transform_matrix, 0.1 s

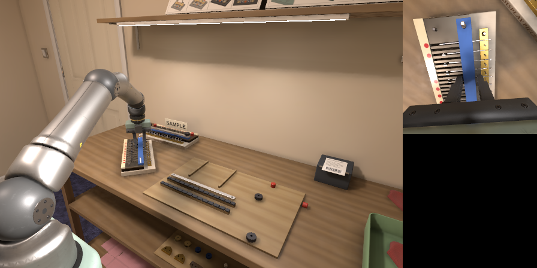R 635 332 853, 0 0 -100, 74 -67 0, 29. Base. Camera -76 -494 1343, 77 51 -38, 55 -83 0
matrix: 0.672 0.741 -0.004 0.635 0.741 -0.672 0.001 0.332 -0.002 -0.004 -1.000 0.853; gripper: 0.029
base: 0.000 0.000 0.000

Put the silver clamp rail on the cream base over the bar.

matrix: 0.671 0.741 -0.004 0.635 0.741 -0.671 0.003 0.332 -0.001 -0.005 -1.000 0.860; gripper: 0.037
